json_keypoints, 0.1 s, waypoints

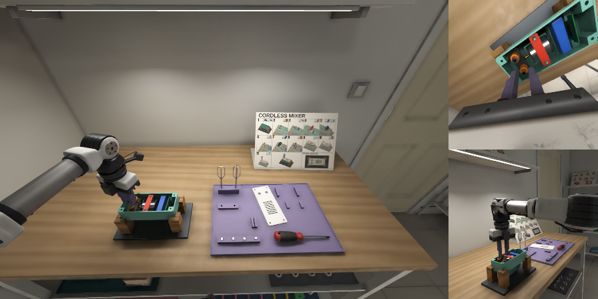R 684 209 152, 0 0 -100, -54 -84 0, 23. Base. Camera 255 -21 637, 78 -19 -60, -24 -97 0
{"arm": {"points": [684.7, 208.3, 272.2, 695.9, 226.6, 152.3, 673.0, 190.8, 152.2]}, "base": [0.0, 0.0, 0.000]}

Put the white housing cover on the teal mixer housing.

{"arm": {"points": [684.3, 208.5, 276.2, 695.9, 226.6, 156.3, 673.0, 190.8, 156.2]}, "base": [-0.4, 0.2, 0.000]}
